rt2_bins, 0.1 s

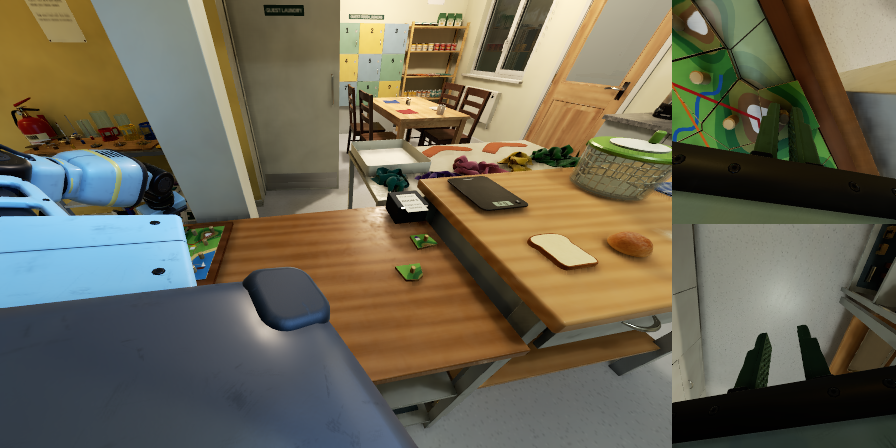R 385 -365 241, 0 0 -100, 0 100 0, 30. L 42 849 50, -14 31 -94, 90 44 1, 11. Base. Head 56 38. Camera 166 71 514, 45 65 -61, 83 -56 0

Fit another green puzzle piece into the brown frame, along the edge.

0 128 128 128 128 128 128 186 128 128 126 128 128 128 254 128 128 128 128 128
